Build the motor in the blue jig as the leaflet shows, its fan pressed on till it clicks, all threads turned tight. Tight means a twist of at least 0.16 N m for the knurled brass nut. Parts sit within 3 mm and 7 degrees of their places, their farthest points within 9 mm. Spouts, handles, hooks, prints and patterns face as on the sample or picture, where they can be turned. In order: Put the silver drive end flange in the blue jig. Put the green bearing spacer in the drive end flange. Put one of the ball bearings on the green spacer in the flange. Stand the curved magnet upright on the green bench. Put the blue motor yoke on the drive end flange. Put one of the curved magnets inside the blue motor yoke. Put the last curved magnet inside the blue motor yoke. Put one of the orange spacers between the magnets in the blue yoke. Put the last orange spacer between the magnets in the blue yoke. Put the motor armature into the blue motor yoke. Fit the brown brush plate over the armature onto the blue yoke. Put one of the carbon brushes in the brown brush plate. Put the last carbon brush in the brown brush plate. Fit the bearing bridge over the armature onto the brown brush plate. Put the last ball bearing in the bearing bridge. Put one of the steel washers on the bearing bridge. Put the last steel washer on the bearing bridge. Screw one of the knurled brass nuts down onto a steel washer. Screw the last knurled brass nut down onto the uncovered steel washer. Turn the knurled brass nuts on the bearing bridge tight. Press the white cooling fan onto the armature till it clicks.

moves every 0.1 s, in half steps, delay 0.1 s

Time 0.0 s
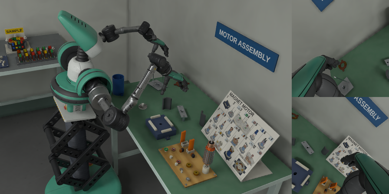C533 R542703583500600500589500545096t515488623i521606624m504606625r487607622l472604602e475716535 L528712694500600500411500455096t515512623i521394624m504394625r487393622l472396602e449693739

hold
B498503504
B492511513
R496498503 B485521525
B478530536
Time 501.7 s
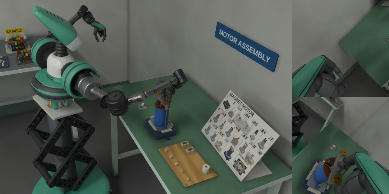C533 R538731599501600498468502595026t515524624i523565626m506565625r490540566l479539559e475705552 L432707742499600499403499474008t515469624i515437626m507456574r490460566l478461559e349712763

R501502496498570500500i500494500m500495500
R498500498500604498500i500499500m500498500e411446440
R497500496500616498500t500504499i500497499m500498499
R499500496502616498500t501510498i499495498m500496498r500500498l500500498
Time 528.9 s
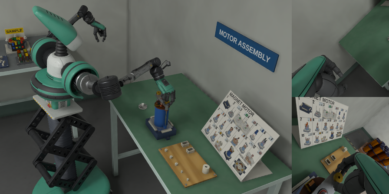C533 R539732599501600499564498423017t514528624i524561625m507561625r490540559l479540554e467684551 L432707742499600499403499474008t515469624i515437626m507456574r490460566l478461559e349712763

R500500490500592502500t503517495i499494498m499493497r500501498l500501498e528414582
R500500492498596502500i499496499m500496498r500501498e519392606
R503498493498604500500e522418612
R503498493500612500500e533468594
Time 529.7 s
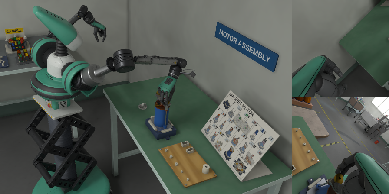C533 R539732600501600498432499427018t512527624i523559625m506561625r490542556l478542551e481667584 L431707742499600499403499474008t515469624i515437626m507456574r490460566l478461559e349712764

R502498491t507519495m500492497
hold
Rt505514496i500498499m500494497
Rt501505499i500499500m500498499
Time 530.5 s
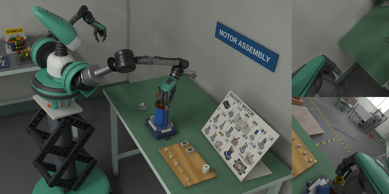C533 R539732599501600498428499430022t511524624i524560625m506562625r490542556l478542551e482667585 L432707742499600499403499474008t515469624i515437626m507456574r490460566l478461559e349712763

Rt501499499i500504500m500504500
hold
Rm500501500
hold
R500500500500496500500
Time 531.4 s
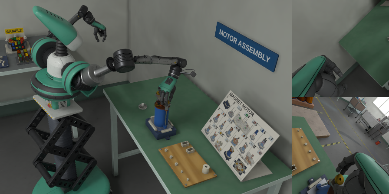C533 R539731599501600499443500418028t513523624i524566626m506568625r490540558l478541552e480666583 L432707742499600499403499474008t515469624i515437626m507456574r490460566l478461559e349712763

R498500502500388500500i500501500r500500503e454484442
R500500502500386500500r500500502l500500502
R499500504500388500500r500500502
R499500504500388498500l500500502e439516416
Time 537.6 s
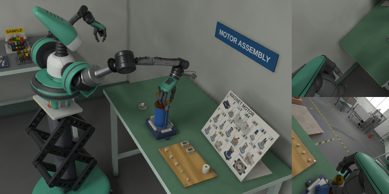C533 R539732599500600498428499431036t514520624i524570625m507571626r490541562l478540556e482668585 L432707742499600499403499474008t515469624i515437626m507456574r490460566l478461559e349713764

R500490500r500500502l500500502
R500480500t500501500r500500502
R500472500
R500472500r500500501l501500501
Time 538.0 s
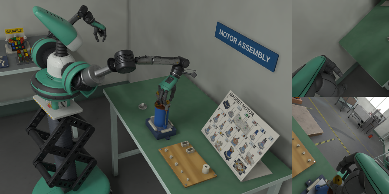C533 R539729599500600498428499431034t515522624i524571625m507571626r490540565l478540558e482668585 L432707742499600499403499474008t515469624i515437626m507456574r490460566l478461559e349713764

R500476500
R500486500l500499501
hold
hold
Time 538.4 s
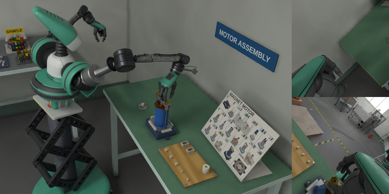C533 R539725599500600498428499431034t515522624i524571625m507571626r490540566l478539560e481666585 L432707742499600499403499474008t515469624i515437626m507456574r490460566l478461559e349712764

hold
Rt500498501i500503501m500498499
Rt500490502i498513502m499487491
Rt500478501i496525501m498476474
Rt500472498i495528498m499478462
Rt500476497i494520496m500488463
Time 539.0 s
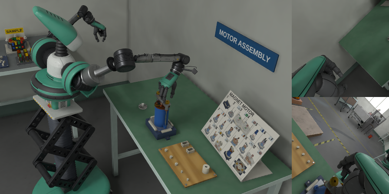C533 R539725599500600498428499431044t515511626i522585628m506556613r490540566l478539560e481666585 L431707742499600499403499474008t515469624i515437626m507456574r490460566l478461559e349713764

Ri496510497m501496477
Ri497503499m501498493
Rm500499496
hold
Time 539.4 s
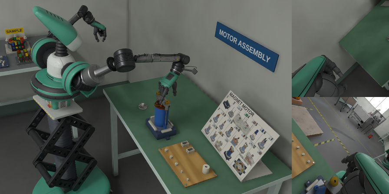C533 R539725599500600498428499431071t515488623i516605624m506543577r490540566l478539560e481666585 L432707742499600499403499474008t515469624i515437626m507456574r490460566l478461559e349713764

B494501500
B482504500
B467508500
B454511499
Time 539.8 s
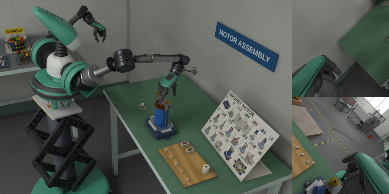C533 R537726598499600498428498431071t515488623i515605624m506543574r490540566l478539560e478667584 L430708741498600499403498474008t515469624i515437626m507456574r490460566l478461559e346713762

B447513499
B447512500
B453511500
B465508499
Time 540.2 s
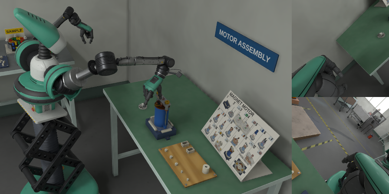C533 R515724587500600499428499431071t515488623i515605624m506543574r490540566l478539560e459666574 L408707730500600500403499474008t515469624i515437626m507456574r490460566l478461559e327712752

B480505499
hold
hold
hold
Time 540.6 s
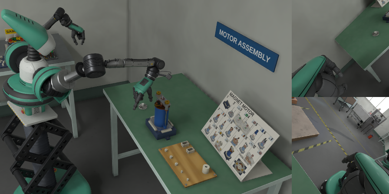C533 R506724582500600499428499431071t515488623i515605624m506543574r490540566l478539560e449666569 L399707725500600500403500474008t515469624i515437626m507456574r490460566l478461559e317713748

hold
hold
hold
hold
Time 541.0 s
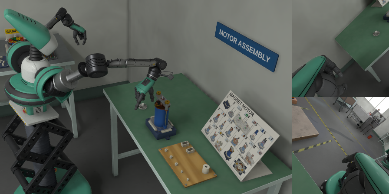C533 R507725583499600498428498431071t515488623i515605624m506543574r490540566l478539560e450666569 L401707726499600499403499474008t515469624i515437626m507456574r490460566l478461559e318713748

hold
hold
hold
hold
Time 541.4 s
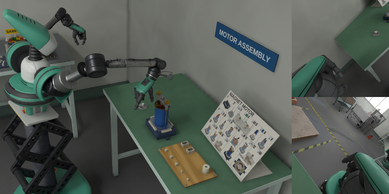C533 R507725583499600498428498431071t515488623i515605624m506543574r490540566l478539560e449666569 L400707726499600499403499474008t515469624i515437626m507456574r490460566l478461559e318713748

hold
hold
hold
hold
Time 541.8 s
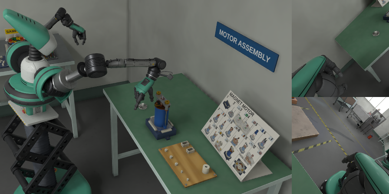C533 R507725583500600498428499431071t515488623i515605624m506543574r490540566l478539560e449666569 L400707726499600499403499474008t515469624i515437626m507456574r490460566l478461559e318712748

hold
hold
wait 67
R498500500494482491500t500510502i499491502
R496500503488464482500t500516502i499485502
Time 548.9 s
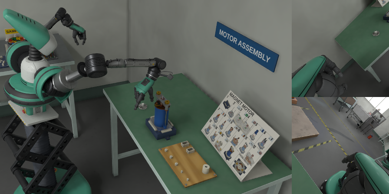C533 R507725583500600498429499430071t515488623i515605624m506543574r490540566l478539560e449666569 L400707726499600499403499474008t515469624i515437626m507456574r490460566l478461559e318713748

R493498505485452474500t500515501i500485501
R495498507484446472500t500510500i500490500
R508500511486438468500t500509499i500491499
R521502514489434465500t500512500i500490500e465492456
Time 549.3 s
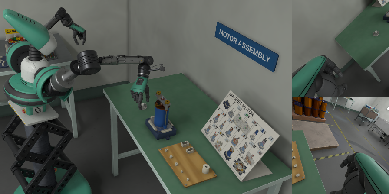C533 R508725584521597490459500409044t515506625i515587626m506543574r490540566l478539560e442661565 L400707726499600499403499474008t515469624i515437626m507456574r490460566l478461559e318712748

R535502522493430463500t500512500i500489500e472510442
R546504528498426458500t500511500i500489500
R553504532504426456500t500508500i500494500
R557504534510426459500t500502500i500495500
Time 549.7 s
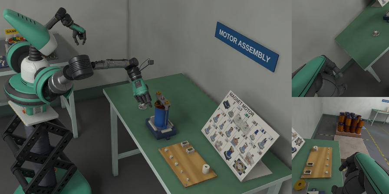C533 R517725589550586505511499401023t515520624i515574626m506543574r490540566l478539560e436661554 L400707726499600499403499474008t515469624i515437626m507456574r490460566l478461559e318713748

R561504533515428462500t500499500i500499500e473536436
R563504531519430464500t501507498i501490498m500501499r500500499l501500499e476540441
R560508527523436469500t500502500i500499500m500501500r500500501l501500500e484546450
R553514522523440473500t501506499i501494499r499500500l500500499
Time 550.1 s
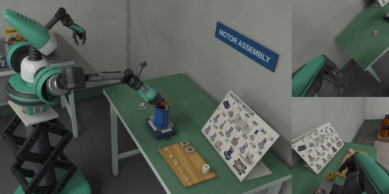C533 R531725597559569543560499420016t515524624i516567625m506543573r490540565l479539559e430668541 L400707726499600499403499474008t515469624i515437626m507456574r490460566l478461559e318712748

R541518512520448480500t500498501i500503501r500500501l500501500e498566458
R528520507517460484500e501562465
R515514501513478491500i499503500l500500501e502540481
R506506497506492497500i499501500
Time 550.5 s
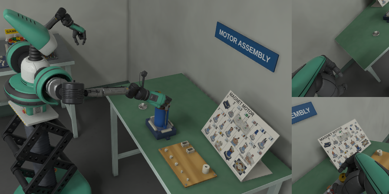C533 R538729600547554569584498445018t515524624i516570626m506544574r490540566l479539559e429681532 L400707726499600499403499474008t515469624i515437626m507456574r490460566l478461559e318713748

R502500498
hold
hold
hold
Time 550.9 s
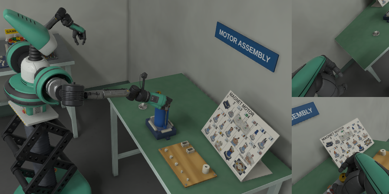C533 R538729600546553571584498446019t515523625i515570626m506544574r490540566l478539560e429683531 L400707726499600499403499474008t515469624i515437626m507456574r490460566l478461559e318713748

R501500496
hold
hold
hold
R501506496500502500500
